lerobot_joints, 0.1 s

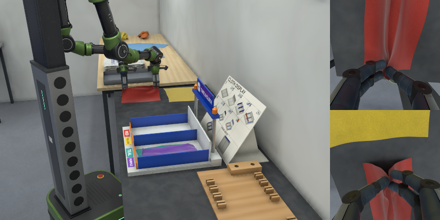R joints -16 9 72 32 -54 123, 530 -44 78, 1 -2 -100, -50 -86 1, 0, tips 0 -1 143, 12 18 144, -12 12 146. L joints -19 -7 90 38 -91 77, 358 57 78, 1 1 -100, -50 -87 -1, 0, tips 0 9 145, 12 -6 147, -12 -8 147. Torso joints 838. Base. Camera -651 -1666 795, 56 72 -41, 79 -62 -2
{"right_j1.pos": -16.3, "right_j2.pos": 9.0, "right_j3.pos": 71.7, "right_j4.pos": 31.8, "right_j5.pos": -54.0, "right_j6.pos": 123.2, "right_grip.pos": 0, "right_thumb_x.pos": 0.0, "right_thumb_y.pos": -1.0, "right_thumb_z.pos": 142.9, "right_index_x.pos": 11.5, "right_index_y.pos": 17.8, "right_index_z.pos": 144.4, "right_middle_x.pos": -11.5, "right_middle_y.pos": 11.5, "right_middle_z.pos": 145.8, "left_j1.pos": -18.7, "left_j2.pos": -7.0, "left_j3.pos": 89.9, "left_j4.pos": 38.4, "left_j5.pos": -91.3, "left_j6.pos": 76.6, "left_grip.pos": 0, "left_thumb_x.pos": 0.0, "left_thumb_y.pos": 8.6, "left_thumb_z.pos": 145.3, "left_index_x.pos": 11.5, "left_index_y.pos": -6.4, "left_index_z.pos": 147.1, "left_middle_x.pos": -11.5, "left_middle_y.pos": -8.3, "left_middle_z.pos": 147.3, "t1.pos": 837.6, "forward.pos": 0.0, "left.pos": 0.0, "turn_left.pos": 0.0}

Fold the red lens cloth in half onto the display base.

{"right_j1.pos": -16.7, "right_j2.pos": 7.3, "right_j3.pos": 78.6, "right_j4.pos": 29.3, "right_j5.pos": -57.4, "right_j6.pos": 125.7, "right_grip.pos": 0, "right_thumb_x.pos": 0.0, "right_thumb_y.pos": 6.8, "right_thumb_z.pos": 138.9, "right_index_x.pos": 11.5, "right_index_y.pos": 16.0, "right_index_z.pos": 143.5, "right_middle_x.pos": -11.5, "right_middle_y.pos": 2.3, "right_middle_z.pos": 142.6, "left_j1.pos": -18.5, "left_j2.pos": -7.9, "left_j3.pos": 95.4, "left_j4.pos": 38.6, "left_j5.pos": -94.9, "left_j6.pos": 79.8, "left_grip.pos": 0, "left_thumb_x.pos": 0.0, "left_thumb_y.pos": -4.9, "left_thumb_z.pos": 139.1, "left_index_x.pos": 11.5, "left_index_y.pos": 5.5, "left_index_z.pos": 141.5, "left_middle_x.pos": -11.5, "left_middle_y.pos": 4.4, "left_middle_z.pos": 141.7, "t1.pos": 837.6, "forward.pos": 0.0, "left.pos": 0.1, "turn_left.pos": 0.0}
